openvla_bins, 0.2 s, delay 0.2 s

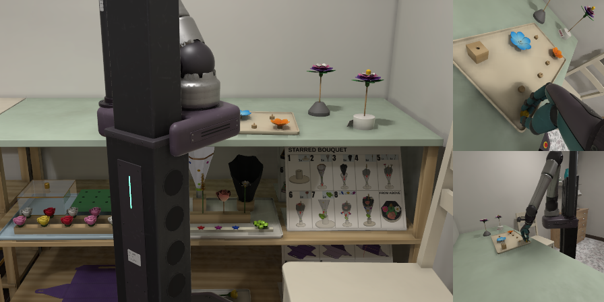R -118 -89 1649, -21 94 27, 96 15 23, 9, tips 15 32 125, 24 56 126, 6 57 126, -10 41 61, -21 40 55. Base. Camera 1243, 1 -95 -31

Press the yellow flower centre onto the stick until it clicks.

128 128 128 128 128 128 25 128 122 129 129 131 129 128 130 129 128 128 128 128 128 128 128 128 128
